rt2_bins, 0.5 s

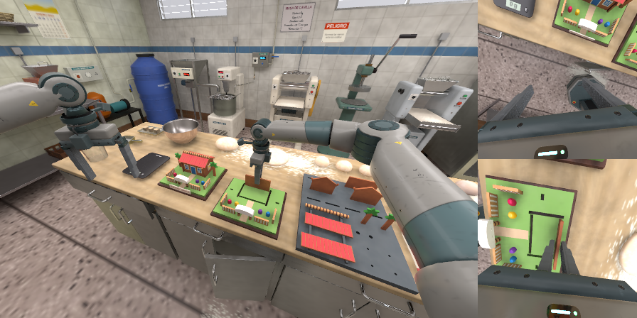R 693 -146 79, 1 -1 -100, 89 -46 1, 17. L 575 366 252, 0 0 -100, 0 -100 0, 128. Base. Camera 144 -6 594, 81 -7 -58, -9 -100 0

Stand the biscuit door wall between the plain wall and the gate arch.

0 126 117 176 128 128 110 221 128 128 128 128 128 128 0 128 128 128
